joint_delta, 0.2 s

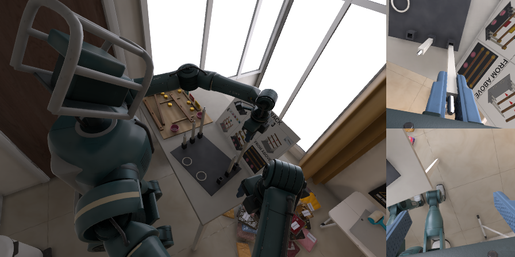R joints 107 66 -83 114 106 -109 50, 379 -300 328, -1 -2 -100, 1 -100 2, 110. L joints 101 -1 -97 48 -77 92 -18, 565 -13 260, 0 0 -100, 92 38 0, 11. Torso joints 398. Base. Camera 129 -400 869, 27 61 -74, 94 -33 8

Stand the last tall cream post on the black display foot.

R500500500501500500500500 L489504495509494488509489 B500500500
